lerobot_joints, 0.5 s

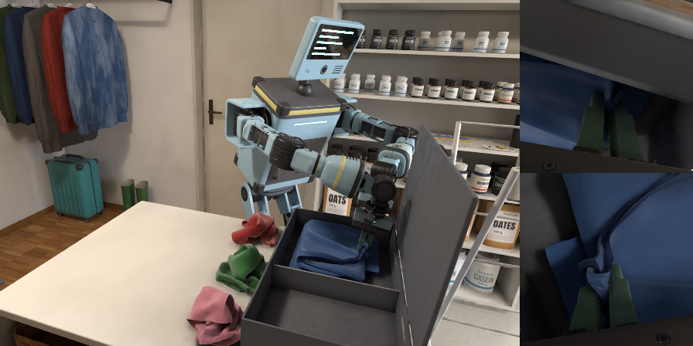R joints 109 11 -103 55 -89 85 94, 610 -134 883, -4 -16 -99, -75 -65 14, 7. L joints 104 16 -96 85 83 -60 23, 533 -31 885, 12 -34 -93, 74 65 -14, 7. Torso joints 444. Base. Camera 1216 -910 1467, -79 50 -35, 52 85 4
{"right_j1.pos": 109.3, "right_j2.pos": 11.0, "right_j3.pos": -103.5, "right_j4.pos": 55.3, "right_j5.pos": -89.4, "right_j6.pos": 85.3, "right_j7.pos": 93.7, "right_grip.pos": 6, "left_j1.pos": 104.0, "left_j2.pos": 16.0, "left_j3.pos": -95.8, "left_j4.pos": 85.2, "left_j5.pos": 82.7, "left_j6.pos": -60.1, "left_j7.pos": 22.9, "left_grip.pos": 6, "t1.pos": 443.8, "forward.pos": 0.0, "left.pos": 0.0, "turn_left.pos": 0.0}

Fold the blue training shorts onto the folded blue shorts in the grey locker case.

{"right_j1.pos": 108.8, "right_j2.pos": 11.2, "right_j3.pos": -103.0, "right_j4.pos": 54.4, "right_j5.pos": -89.6, "right_j6.pos": 83.8, "right_j7.pos": 92.7, "right_grip.pos": 23, "left_j1.pos": 104.2, "left_j2.pos": 14.7, "left_j3.pos": -96.5, "left_j4.pos": 83.8, "left_j5.pos": 81.5, "left_j6.pos": -60.6, "left_j7.pos": 23.6, "left_grip.pos": 21, "t1.pos": 443.8, "forward.pos": -0.1, "left.pos": -0.2, "turn_left.pos": 0.0}
